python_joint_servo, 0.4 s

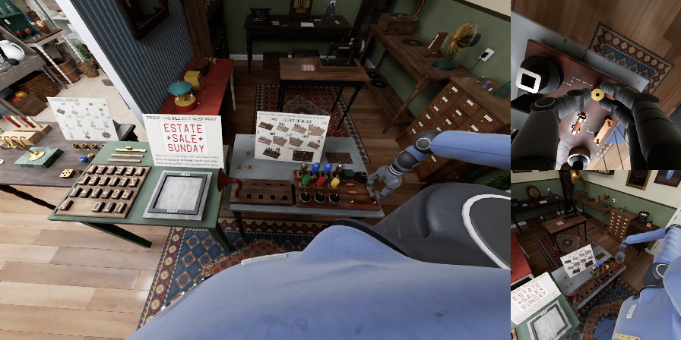R joints 86 104 -121 107 -57 -9 -89, 319 -778 70, -1 1 -100, -100 2 1, 12, tips 0 -18 176, 15 17 178, -15 16 177. Torso joints 854. Base. Head -20 54. Camera 120 -36 883, 55 -19 -82, -34 -94 -1
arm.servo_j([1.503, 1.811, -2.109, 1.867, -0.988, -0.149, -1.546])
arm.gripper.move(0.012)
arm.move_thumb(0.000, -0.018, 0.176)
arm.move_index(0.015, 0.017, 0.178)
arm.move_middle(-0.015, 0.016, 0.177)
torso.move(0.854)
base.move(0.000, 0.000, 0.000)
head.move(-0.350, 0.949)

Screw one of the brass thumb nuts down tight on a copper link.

arm.servo_j([1.562, 1.826, -2.145, 1.867, -1.012, -0.162, -0.771])
arm.gripper.move(0.000)
arm.move_thumb(0.000, -0.014, 0.175)
arm.move_index(0.015, 0.012, 0.177)
arm.move_middle(-0.015, 0.012, 0.176)
torso.move(0.853)
